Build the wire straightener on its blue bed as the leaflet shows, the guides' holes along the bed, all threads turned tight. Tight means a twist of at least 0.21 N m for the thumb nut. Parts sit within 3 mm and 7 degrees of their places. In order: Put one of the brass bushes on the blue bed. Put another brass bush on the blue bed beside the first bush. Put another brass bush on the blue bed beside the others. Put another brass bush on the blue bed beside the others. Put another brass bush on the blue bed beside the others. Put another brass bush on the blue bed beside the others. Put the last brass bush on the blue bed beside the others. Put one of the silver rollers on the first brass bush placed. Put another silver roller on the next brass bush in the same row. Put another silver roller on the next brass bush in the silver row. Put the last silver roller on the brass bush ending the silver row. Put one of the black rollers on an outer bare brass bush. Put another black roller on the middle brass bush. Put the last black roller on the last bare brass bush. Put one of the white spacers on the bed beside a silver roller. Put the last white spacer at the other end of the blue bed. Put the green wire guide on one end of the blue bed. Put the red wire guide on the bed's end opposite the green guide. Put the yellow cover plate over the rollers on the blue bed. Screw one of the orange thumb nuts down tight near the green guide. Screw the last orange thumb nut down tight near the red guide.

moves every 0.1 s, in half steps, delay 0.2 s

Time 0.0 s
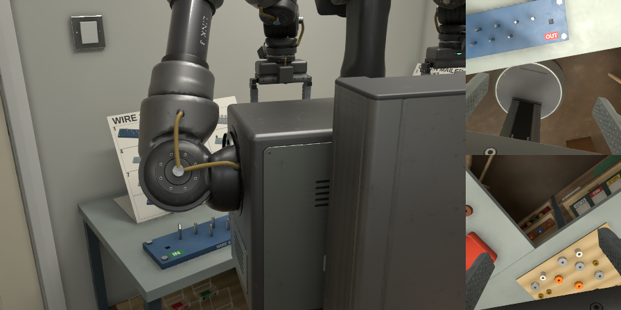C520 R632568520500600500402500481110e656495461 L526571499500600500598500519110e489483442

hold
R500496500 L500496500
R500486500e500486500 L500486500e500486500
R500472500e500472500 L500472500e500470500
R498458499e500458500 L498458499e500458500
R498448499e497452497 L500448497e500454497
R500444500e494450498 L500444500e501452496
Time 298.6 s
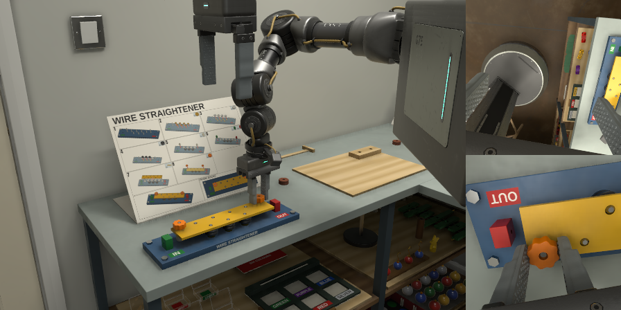C520 R514631512500600500423500436028e533527558 L498536406500600500456500590110e539449355

R501500498500544500500
R500500500500574500500e500502503
R500500500500598500500
R500500500500612500500
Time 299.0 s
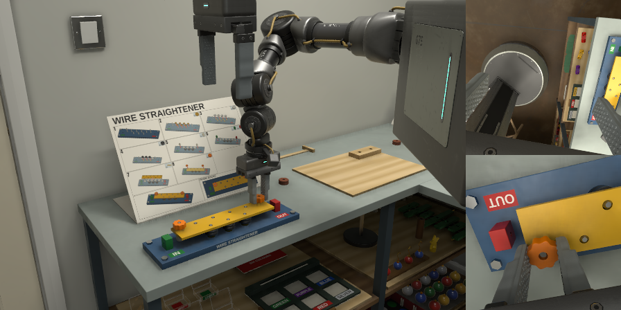C520 R514631512500600500412500452028e533528559 L498536406500600500456500590110e539449355

R500500500500618500500e503506505
R500500500500618500500
R500500500500618500500
R500500500500618500500
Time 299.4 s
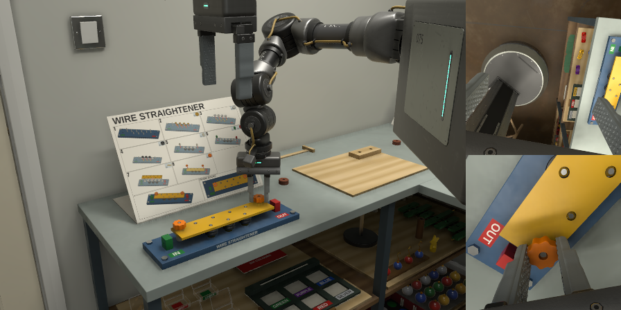C520 R514631512500600500404500528028e534529559 L498536406500600500456500590110e539449354

R500500500500620500500e502504501
R500500500500620500500
R500500500500618500500
R500500500500616500500
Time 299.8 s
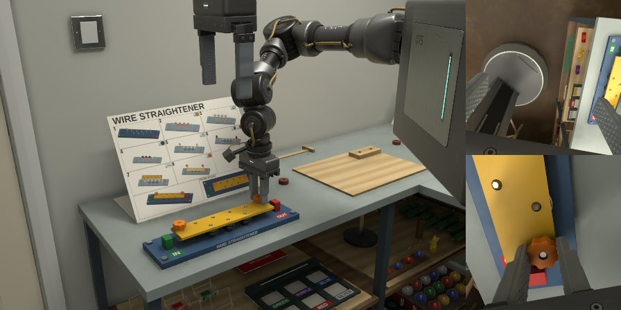C520 R514631512500600500456500590028e534531560 L498536406500600500456500590110e539449355

R500500500500618500500
R500500500500620500500e502504501
R500500500500620500500
R500498500500618500500
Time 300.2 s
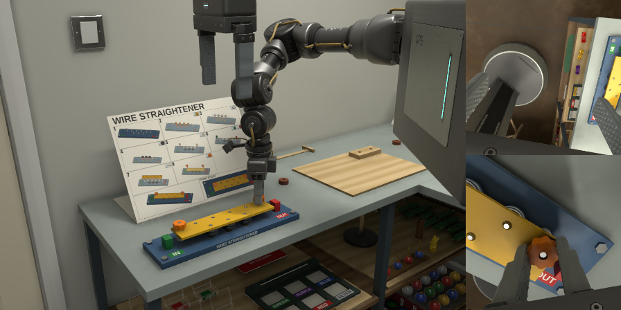C520 R514631512500600500536500593028e535533561 L498536406500600500456500590110e539449355

R500498500500616500500
R500498500500618500500e502504501
R500498500500620500500
R502498501500618500500
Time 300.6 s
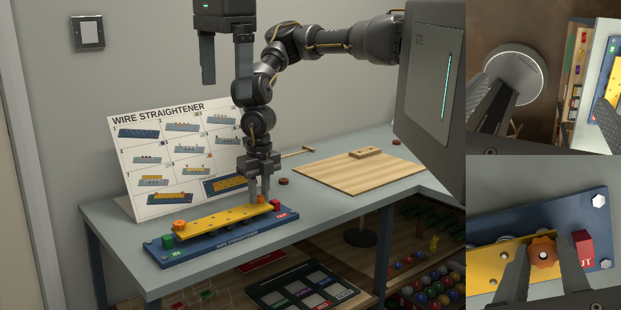C520 R514631512500600500593500537028e536534561 L498536406500600500456500590110e539449354

R502498501500618500500e503504503
R502498501500618500500
R502498501500618500500
R502498501500618500500
